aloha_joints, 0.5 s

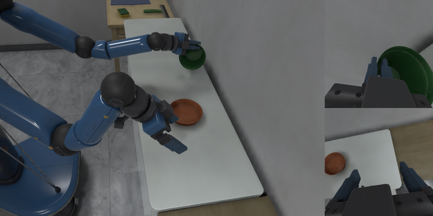R joints 28 55 97 19 -114 -14, 667 -452 265, 64 0 -77, 0 -100 0, 94. L joints -12 54 52 -41 -41 -31, 907 139 166, 93 24 -27, -17 -37 -91, 12. Torso joints 466. Camera 529 -858 789, 16 68 -71, 98 -17 5
[-0.208, 0.950, 0.901, -0.714, -0.716, -0.540, 0.12, 0.490, 0.956, 1.684, 0.332, -1.983, -0.251, 1.00, 0.466]

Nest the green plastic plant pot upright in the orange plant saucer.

[-0.264, 1.017, 0.983, -0.452, -0.991, -0.474, 0.09, 0.490, 0.955, 1.685, 0.333, -1.983, -0.251, 1.00, 0.466]
